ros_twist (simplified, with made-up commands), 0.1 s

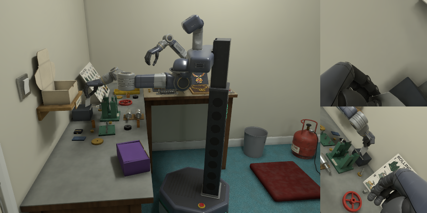R 411 -252 1096, 15 18 -97, 62 75 24, 23, tips 15 28 125, 21 66 126, 4 67 125, -12 67 121, -27 69 109. L 697 187 956, 36 18 -91, -86 -30 -41, 0, tips 16 -44 123, 21 -53 125, 4 -47 124, -13 -47 122, -28 -49 109. Base. Camera -198 1513 1466, 27 -89 -36, -96 -29 0

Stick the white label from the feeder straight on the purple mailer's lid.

right_twist: {linear: {x: 0.000, y: 0.000, z: 0.000}, angular: {x: 0.00, y: 0.00, z: 0.00}}
right_gripper: {position: 0.024}
right_thumb: {thumb_x: 0.000, thumb_y: 0.000, thumb_z: 0.000}
right_index: {index_x: 0.000, index_y: 0.000, index_z: 0.000}
right_middle: {middle_x: 0.000, middle_y: 0.000, middle_z: 0.000}
right_ring: {ring_x: 0.000, ring_y: 0.000, ring_z: 0.000}
right_little: {little_x: 0.000, little_y: 0.000, little_z: 0.000}
left_twist: {linear: {x: 0.001, y: 0.006, z: 0.168}, angular: {x: 0.00, y: 0.00, z: 0.00}}
left_gripper: {position: 0.000}
left_thumb: {thumb_x: 0.000, thumb_y: 0.000, thumb_z: 0.000}
left_index: {index_x: 0.000, index_y: 0.000, index_z: 0.000}
left_middle: {middle_x: 0.000, middle_y: 0.000, middle_z: 0.000}
left_ring: {ring_x: 0.000, ring_y: 0.000, ring_z: 0.000}
left_little: {little_x: 0.000, little_y: 0.000, little_z: 0.000}
cmd_vel: {linear: {x: 0.000, y: 0.000}, angular: {z: 0.00}}
